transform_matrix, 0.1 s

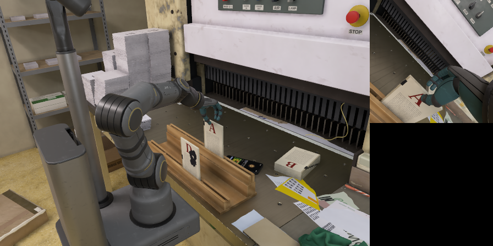R 384 94 1104, 26 0 -97, 97 1 26, 21, tips 13 23 105, 18 57 105, 4 56 105. Base. Camera -235 -703 1565, 48 77 -42, 83 -55 -6
matrix: -0.011 0.966 0.258 0.384 1.000 0.010 0.005 0.094 0.002 0.258 -0.966 1.104; gripper: 0.021; thumb: 0.013 0.023 0.105; index: 0.018 0.057 0.105; middle: 0.004 0.056 0.105
base: 0.000 0.000 0.000

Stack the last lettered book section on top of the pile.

matrix: -0.012 0.966 0.257 0.384 1.000 0.011 0.005 0.094 0.002 0.257 -0.966 1.087; gripper: 0.015; thumb: 0.013 0.027 0.104; index: 0.018 0.055 0.105; middle: 0.004 0.055 0.105
